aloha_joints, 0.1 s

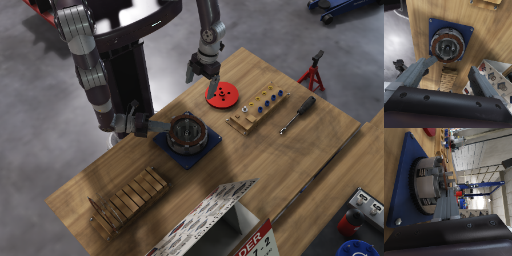R joints 13 74 69 45 -67 -83 82, 395 -58 935, 56 81 -17, 10 14 99, 2. L joints -9 18 42 93 36 26 -103, 425 74 1110, 5 -27 -96, 98 19 0, 94. Torso joints 929. Base. Camera 1175 -439 2173, -48 30 -82, 56 83 -2
[-0.156, 0.319, 0.726, 1.631, 0.627, 0.450, -1.793, 1.00, 0.232, 1.294, 1.207, 0.789, -1.174, -1.455, 1.426, 0.02, 0.929, 0.000, 0.000, 0.000]

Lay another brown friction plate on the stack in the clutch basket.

[-0.156, 0.320, 0.725, 1.631, 0.626, 0.452, -1.791, 1.00, 0.233, 1.324, 1.193, 0.771, -1.174, -1.453, 1.429, 0.00, 0.929, 0.000, 0.000, 0.000]
